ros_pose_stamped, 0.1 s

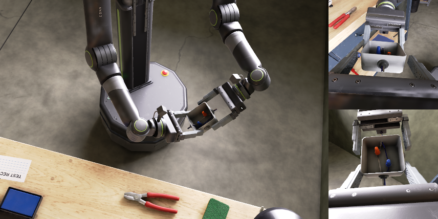R 540 -112 20, 25 94 -22, 95 -19 25, 84. L 544 -61 45, -4 -87 -50, -95 19 -25, 110. Camera 948 -561 1117, -40 30 -87, 51 86 7
right_pose: {position: {x: 0.5403, y: -0.1116, z: 0.0196}, orientation: {x: -0.551, y: -0.553, z: -0.540, w: 0.314}}
right_gripper: {position: 0.0844}
left_pose: {position: {x: 0.5439, y: -0.0605, z: 0.0446}, orientation: {x: 0.499, y: -0.707, z: 0.394, w: 0.310}}
left_gripper: {position: 0.1095}

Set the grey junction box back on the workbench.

right_pose: {position: {x: 0.5396, y: -0.1164, z: 0.0206}, orientation: {x: -0.551, y: -0.553, z: -0.541, w: 0.314}}
right_gripper: {position: 0.0745}
left_pose: {position: {x: 0.5441, y: -0.0583, z: 0.0466}, orientation: {x: 0.499, y: -0.707, z: 0.394, w: 0.310}}
